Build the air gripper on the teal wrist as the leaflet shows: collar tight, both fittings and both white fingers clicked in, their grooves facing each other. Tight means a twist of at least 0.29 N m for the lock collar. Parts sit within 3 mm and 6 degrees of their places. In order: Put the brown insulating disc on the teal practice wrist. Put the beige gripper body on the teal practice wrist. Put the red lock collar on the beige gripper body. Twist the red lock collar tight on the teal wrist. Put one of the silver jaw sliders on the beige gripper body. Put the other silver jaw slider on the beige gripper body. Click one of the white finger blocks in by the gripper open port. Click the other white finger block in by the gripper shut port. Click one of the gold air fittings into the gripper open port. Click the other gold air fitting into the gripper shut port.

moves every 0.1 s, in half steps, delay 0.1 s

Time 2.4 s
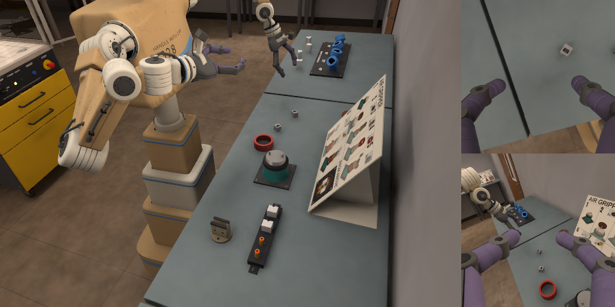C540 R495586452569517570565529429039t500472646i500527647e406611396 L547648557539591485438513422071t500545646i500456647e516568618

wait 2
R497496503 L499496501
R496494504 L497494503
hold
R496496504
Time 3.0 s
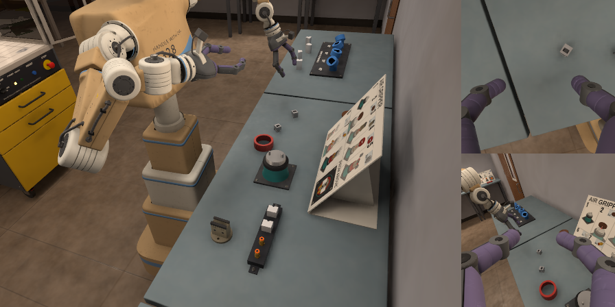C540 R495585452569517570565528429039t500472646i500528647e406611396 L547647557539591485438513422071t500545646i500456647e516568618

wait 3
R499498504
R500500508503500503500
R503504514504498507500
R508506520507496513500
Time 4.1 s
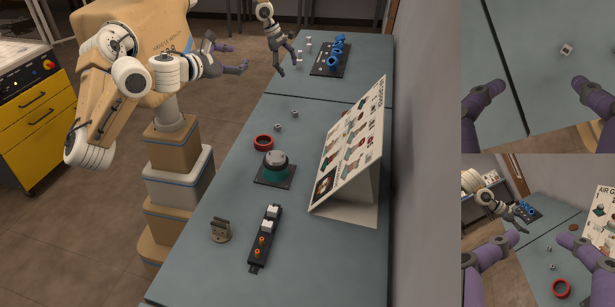C540 R497588457565520573563540433039t500472646i500528647e411610396 L547647557539591485438513422071t500545646i500456647e516568618

R517522548510496530500e548484500
R517528551507496533500e549476499
R514534551506498537500e551472500
R513538550503500540500e554466503
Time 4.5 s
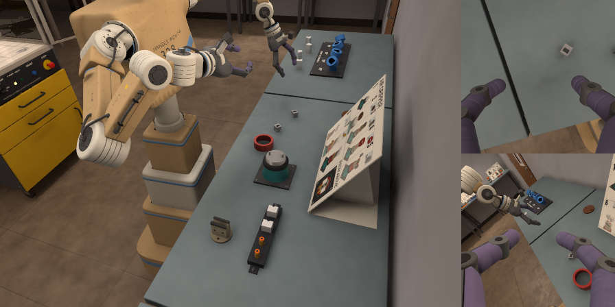C540 R501594467558528577554558439039t500472646i500528647e421607396 L547647557539591485438513422071t500545646i500456647e516568618

R511544548497502542500e554458503
R510550541493506544500e552454504
R508556531490510544500e552448507
R508560520486516542500e547440507
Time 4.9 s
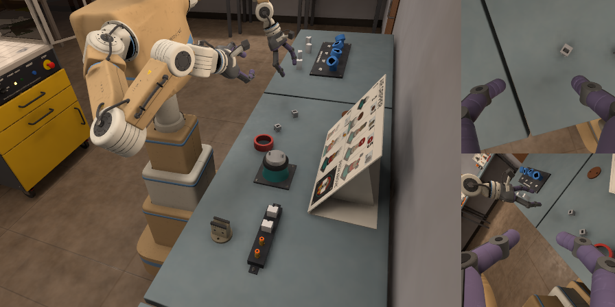C540 R504604476548544576533571438039t500472646i500528647e431599396 L547647557539591485438513422071t500545646i500456647e516568618

R506562506482520541500e542436509
R504562487479524538500e534434509
R506560469474530537500e533432510
R507556453473536532500e525432514
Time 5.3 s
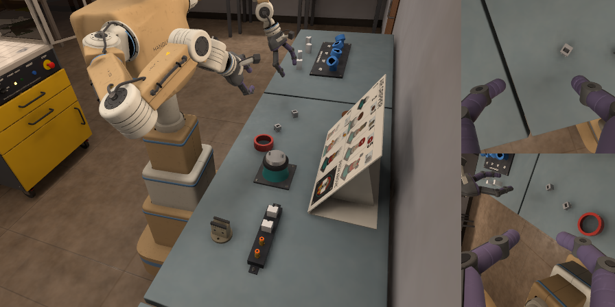C540 R506618477541566563503568427039t500472646i500528647e439586398 L547647558539591485438513422071t500545646i500456647e515568618

R507550439472540528500e518430513
R506542424470542524500e511426514
R504534411470544518500e504432513
R503522404472544514500e500436514
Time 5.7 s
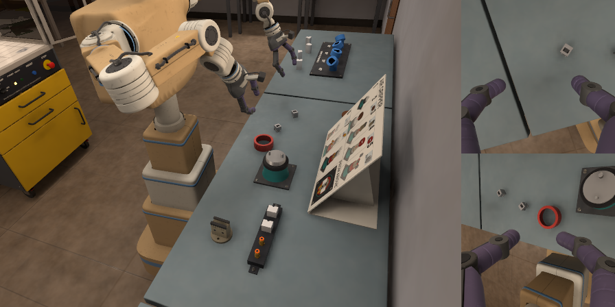C540 R508630461539586534465548420039t500472646i500528647e442568400 L547647558539591485438513422071t500545646i500456647e515568618

R499512402473544510500e497440514
R496504402476542507500e494448514
R494496407479540504500e491452514
R493492414480536503500e494460514
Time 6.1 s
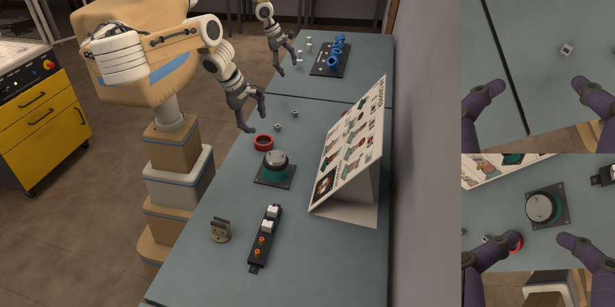C540 R509633440539592507438532428039t500472646i500528647e440557403 L547647558539591485438513422071t500545646i500456647e515568618

R492488424483530500500e494464514
R490488436484526499500e494470511
R490488450487520499500e497474511
R493490467492514500500
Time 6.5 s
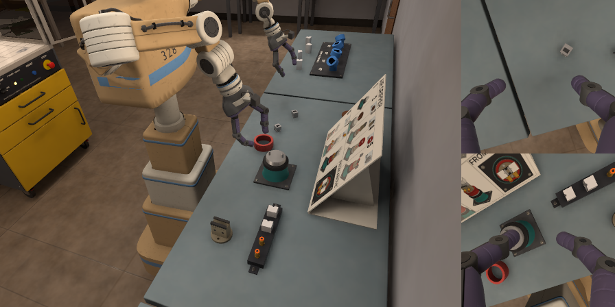C540 R507631424539591488424525440039t500472646i500528647e437551404 L547647558539591485438513422071t500545646i500456647e515568619

R496492484496508499500
hold
hold
hold
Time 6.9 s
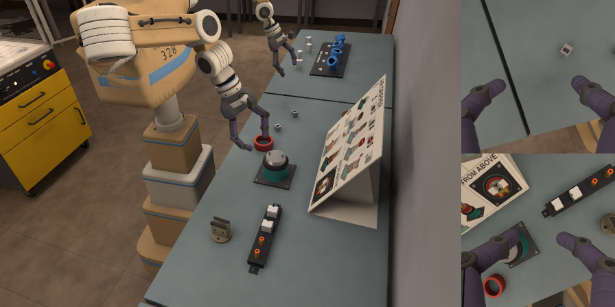C540 R507630421539591484421524443039t500472646i500528647e437550405 L547647558539591485438513422071t500545646i500456647e516568618

B502498496
B507493485
B513486472
B518478459
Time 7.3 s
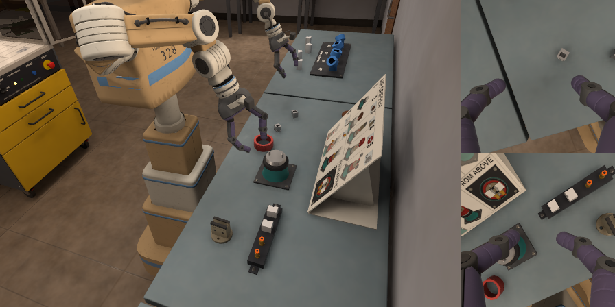C540 R505630417538591483420523445039t500472646i500528647e436550403 L549647553538591483436513424071t500545646i500456647e518568615

R497502492501500501500 B523472447
B528467437
B531462429
B533460424
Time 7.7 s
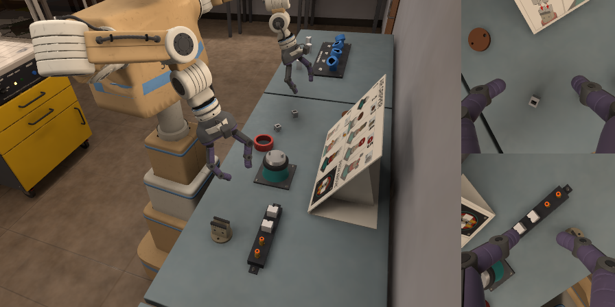C540 R491630389534591477412523459039t500472646i500528647e422550389 L556647516535591478425513435072t500545646i500456647e534568587

B533459422
B534458421
B532460425
B530464431
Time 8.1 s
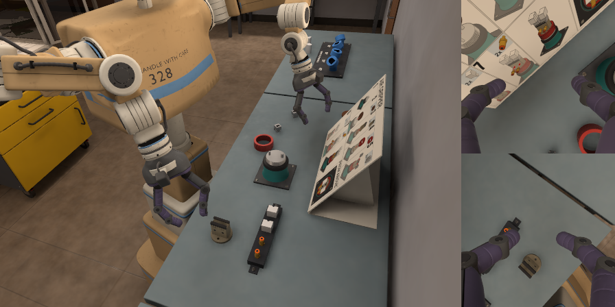C540 R465631357528591470405523480039t500472646i500528647e397550372 L557647466529591471412513454072t500545646i500456647e551568540

B528467437
B523472448
B518479459
B512486473
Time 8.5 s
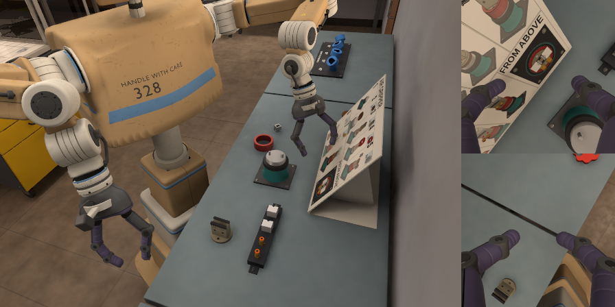C540 R441631336523591466403523496039t500472646i500528647e375550362 L550647428524591466406514469072t500545646i500456647e557568500

B506493486
hold
hold
hold
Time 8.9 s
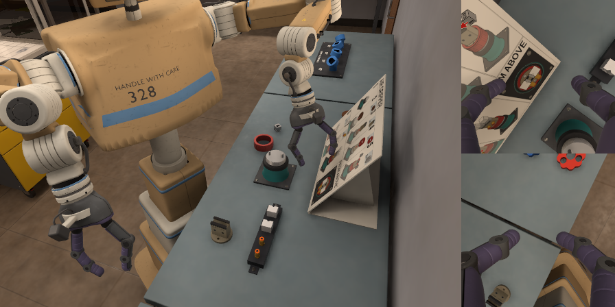C540 R435630333522591465403523500039t500472646i500528647e369550361 L547647421523591465405513473072t500545646i500456647e558568489

hold
hold
hold
hold
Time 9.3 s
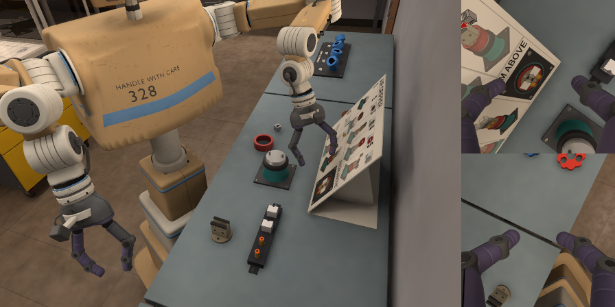C540 R435631333522591465403523500039t500472646i500528647e369550360 L547647421523591465405513473072t500545646i500456647e557568489

hold
hold
hold
L491518523500494503500
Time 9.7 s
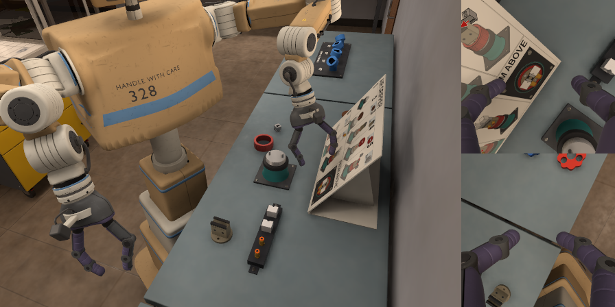C540 R435630333522591465403523500039t500472646i500528647e369550361 L547647421523591465405513473072t500545646i500456647e557568489

L484540544500488506500
L483554568501482510500
L487558583503476514500
L497554596506472514500
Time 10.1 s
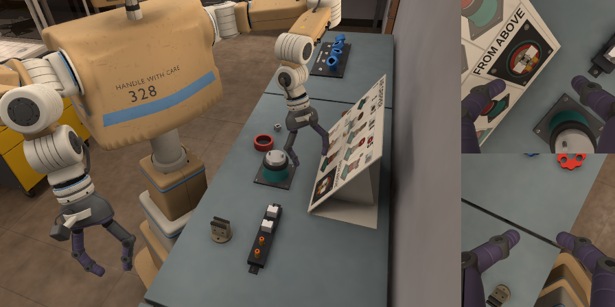C540 R435631333522591465403523500039t500472646i500528647e369550361 L545656431521592468407509464072t500545646i500456647e559572492

L506546596506470511500
L511540599506466511500
L517534602508464511500
L524528603508462508500
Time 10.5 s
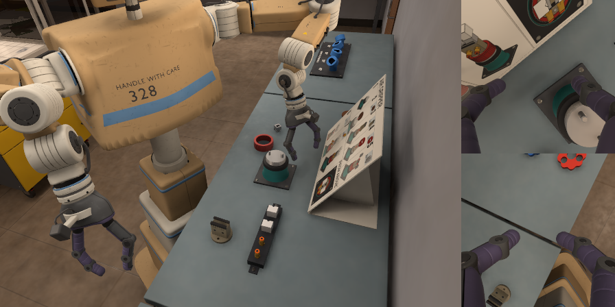C540 R435630333522591465403523500039t500472646i500528647e369550361 L547667454519596477419502441072t500545646i500456647e562580509

L527524603507462507500
L530520600506460503500
L535518600504460501500
L538514600504458501500
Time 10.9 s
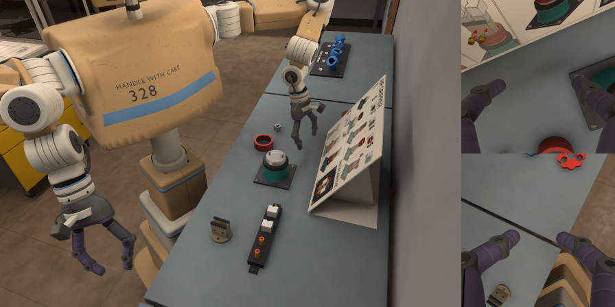C540 R435630333522591465403523500039t500472646i500528647e369550361 L553672473521597486437502422072t500545646i500456647e561583523

L542512599503458500500
L544510598501460499500
L548508599499460499500
L551506596497460500500
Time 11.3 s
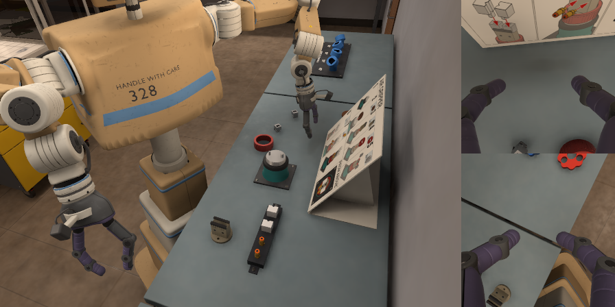C540 R435630333522591465403523500039t500472646i500528647e369550361 L562675494523597493463503407072t500545646i500456647e555584544

L554506593497460503500
L556504591496462504500e450506558
L562502591497464506500e460508545
L566502586497464508500e475508528
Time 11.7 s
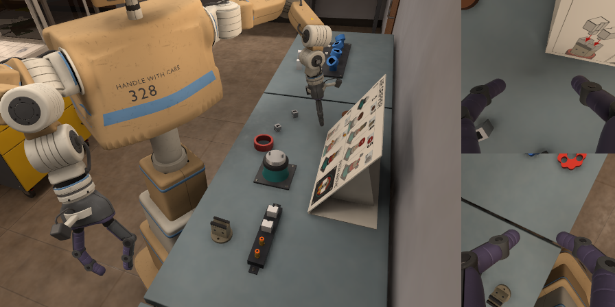C540 R435630333522591465403523500039t500472646i500528647e369550360 L576677516521598498493499400072t500545646i500456647e542585562

L572502584497466511500
L578504578496468516500
L582504565497470517500
L585508545500474517500
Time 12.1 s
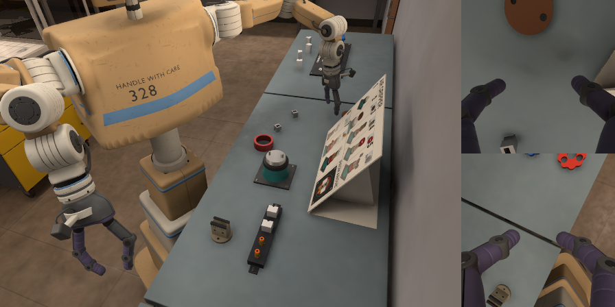C540 R435630333522591465403523500039t500472646i500528647e369550360 L592678532509600498517496402072t500545646i500456647e545585560

L583510527501478516500
L575516507503482511500
L555524490503486506500
L531520486504492501500
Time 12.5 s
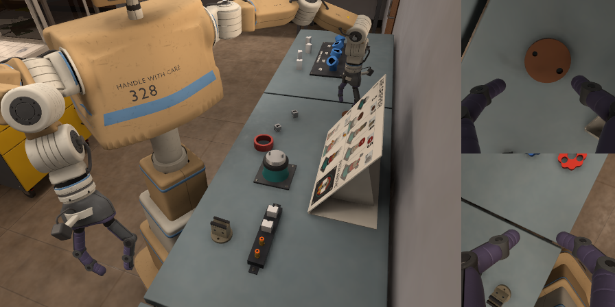C540 R436630333522591465403523500039t500472646i500528647e369550360 L606682535500600499529499404072t500545646i500456647e555586543

L511508492
hold
hold
hold
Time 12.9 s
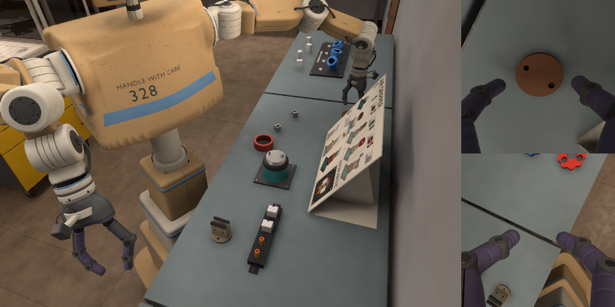C540 R435630333522591465403523500039t500472646i500528647e369550361 L609684534500600500532500405072t500545646i500456647e559589533

hold
hold
L494496497
hold
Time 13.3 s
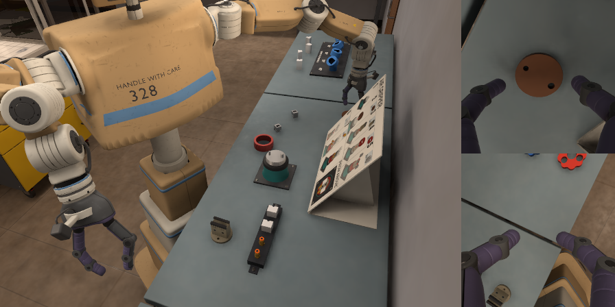C540 R436630333522591465403523500039t500472646i500528647e369550361 L609684533500600500532500405072t500545646i500456647e559589533

hold
hold
L492514497
L489530497
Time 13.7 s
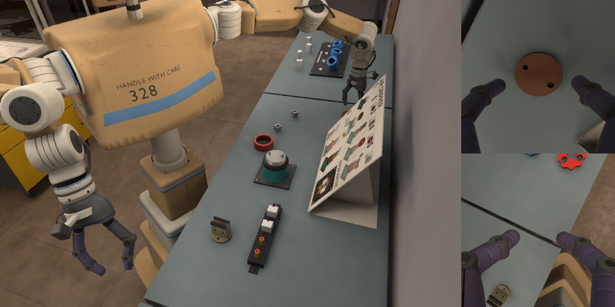C540 R435630333522591465403523500039t500472646i500528647e369550361 L609685533500600500532500405072t500545646i500456647e559590533

L490534499
L494524500
L497512500
L497502500
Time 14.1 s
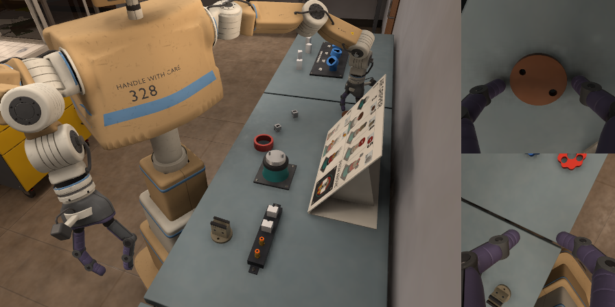C540 R435630333522591465403523500039t500472646i500528647e369550361 L608690533500600500532500405072t500545646i500456646e559592532

hold
hold
Lt500495500i500505501
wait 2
Lt500495500i500505500
Lt500495500
Li500501500
Lt500495500
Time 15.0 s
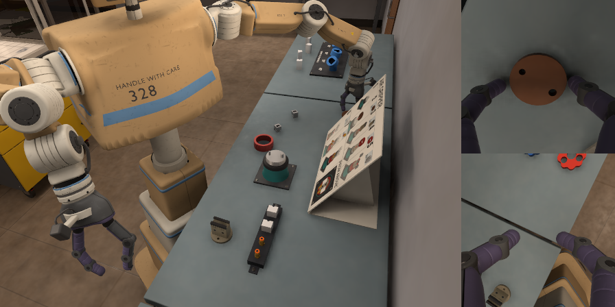C540 R435630333522591465403523500039t500472646i500528647e369550361 L608690533500600500532500405066t500540646i500457646e559593532

Lt500495500
Lt500495500
Lt500495500
Lt500495500
Lt500495500
Lt500495500
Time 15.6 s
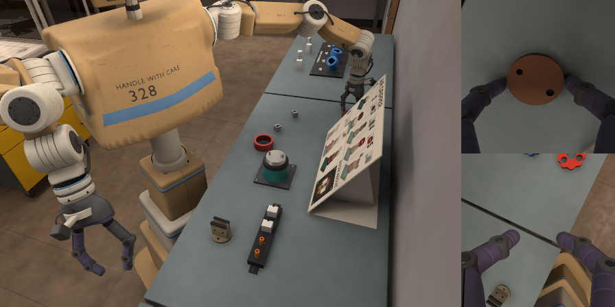C540 R435630333522591465403523500039t500472646i500528647e369550361 L608690532500600500532500405064t500537646i500457646e559593532

Lt500495500
Lt500495500
Lt500495500
Lt500494500
Lt500499499
Lt500496499i500507500
Lt500492498i500512499
L497498503
L496488501t500492499i500512500
